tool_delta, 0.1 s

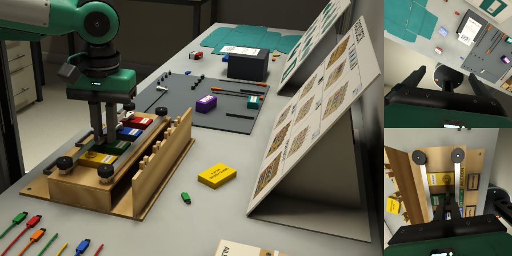R -146 354 704, 1 100 0, -99 1 16, 14. L 34 113 1411, 0 100 0, 0 0 -100, 110. Base. Camera 431, 1 43 90, 100 -3 0

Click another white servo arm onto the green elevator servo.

R500500508499499500486 L502502500500500500500
